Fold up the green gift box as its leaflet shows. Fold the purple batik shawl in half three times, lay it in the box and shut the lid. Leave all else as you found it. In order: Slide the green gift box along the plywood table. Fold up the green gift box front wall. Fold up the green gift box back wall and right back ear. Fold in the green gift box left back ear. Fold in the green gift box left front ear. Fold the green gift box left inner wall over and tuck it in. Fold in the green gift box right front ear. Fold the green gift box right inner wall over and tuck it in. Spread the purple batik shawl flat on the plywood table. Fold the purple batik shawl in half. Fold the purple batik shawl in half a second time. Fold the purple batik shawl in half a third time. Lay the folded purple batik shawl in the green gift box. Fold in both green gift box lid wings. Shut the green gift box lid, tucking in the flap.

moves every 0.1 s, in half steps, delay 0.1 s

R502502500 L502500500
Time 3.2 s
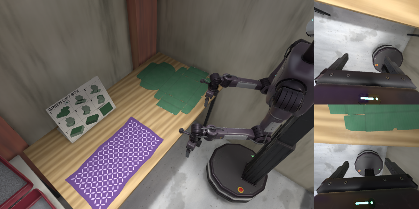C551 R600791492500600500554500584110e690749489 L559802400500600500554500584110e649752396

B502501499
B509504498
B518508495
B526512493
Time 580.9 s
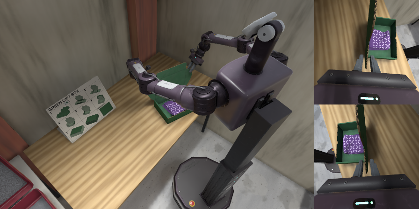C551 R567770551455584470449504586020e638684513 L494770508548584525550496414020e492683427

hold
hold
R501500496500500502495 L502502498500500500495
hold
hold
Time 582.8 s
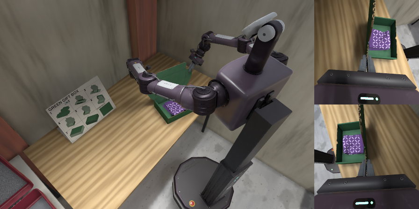C551 R567770551454584470449503586002e639684513 L495770508549584525550496414002e492683427

hold
L502500498
hold
hold
hold
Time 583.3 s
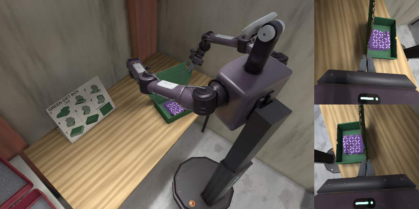C551 R567770551454584470449503586002e639684513 L495770508549584524550496414002e492683428

hold
R501500496 L501500496
hold
L501498496
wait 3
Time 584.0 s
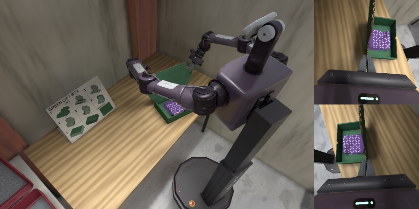C551 R567770550454584470449503586002e639684513 L494770508548584524550496414002e492683427

R503500494500510500500 L505500493500490502500
R505500491502518500500 L507500491500482502500
R507500489502522500500 L507500489502480502500
R505500489502522500500 L507500491502478500500
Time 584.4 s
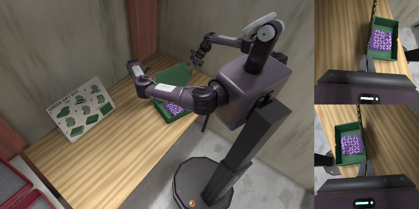C551 R567770550452584475457503590003e645686513 L495770507545585529558497418003e489685422

R505500489502522502500 L507502491502476500500
R503502490502524502500 L507500491502476500500
R503500490500526502500 L507500491502476500500
R504500487500526502500 L509500491504474501500
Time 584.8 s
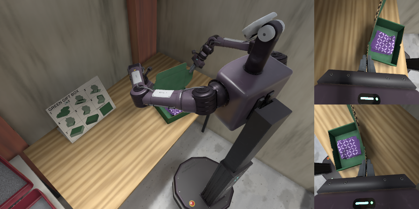C551 R568770548449584485474501596003e657689512 L496770505538585537571498430003e484688411

R504500487503526504500 L509500491504474501500
R504500485503526504500 L509500491504474501500
R502502488503526504500 L509500491504472499500
R502502486503528504500 L511502490504472499500
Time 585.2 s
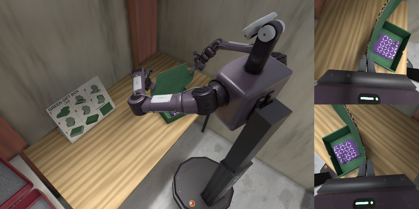C551 R569770545446584497493499600002e666692509 L498770503529584546584501445002e482691401

R502500486503528504500 L511500490504472501500
R502502486503528504500 L511502490504472501500
R502502486503528504500 L511502490506472501500
R502504486503528506500 L513504490506472499500e499504478
